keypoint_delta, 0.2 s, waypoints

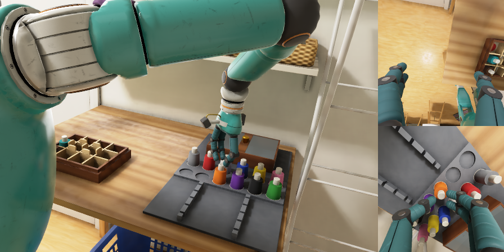R 130 408 772, -2 100 3, -42 -4 91, 19, tips 0 -18 145, 12 18 147, -12 17 147. L -580 289 956, 0 100 0, 96 0 -27, 126, tips 0 75 145, 12 -74 147, -12 -74 147. Base. Camera 498, 3 38 92, 100 -8 0

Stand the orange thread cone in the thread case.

R499513499t500500500i500500500m500500500 L500500500
